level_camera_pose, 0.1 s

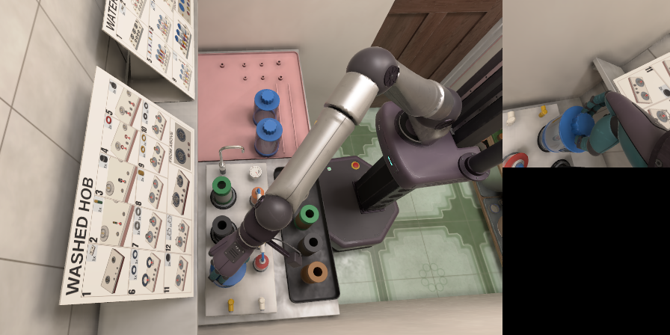R -29 817 68, -13 99 0, -71 -9 -70, 40, tips 14 18 124, 24 72 125, 7 73 126, -10 43 56, -22 41 51. Base. Camera 1881, 3 92 38, 100 -3 0
R493704267487599500429491430040t500500500i500500500m500500500r500500500l500500500 B500500500

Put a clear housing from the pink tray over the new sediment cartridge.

R490713267494600499439496421025t503530492i498485496m500485495l501499500
